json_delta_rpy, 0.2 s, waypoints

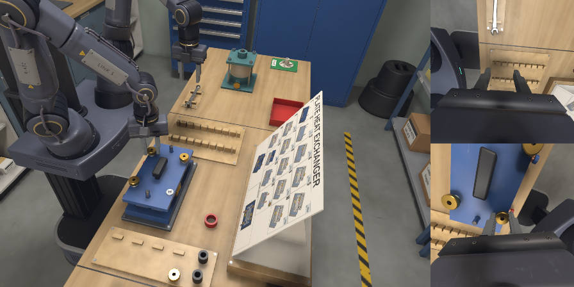R 338 -139 104, 0 0 -100, -91 -42 0, 27. L 371 156 202, 0 0 -100, 100 0 0, 50. Base. Camera 668 -753 756, -15 72 -67, 97 24 4

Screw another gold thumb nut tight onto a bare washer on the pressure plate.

{"right": {"position": {"x": -0.1, "y": 0.1, "z": 0.6}, "rotation": {"roll": 0.5, "pitch": 0.1, "yaw": -13.1}, "grip": 0.00}, "left": {"position": {"x": 0.0, "y": -0.1, "z": 0.0}, "rotation": {"roll": 0.0, "pitch": -0.1, "yaw": 0.0}}}
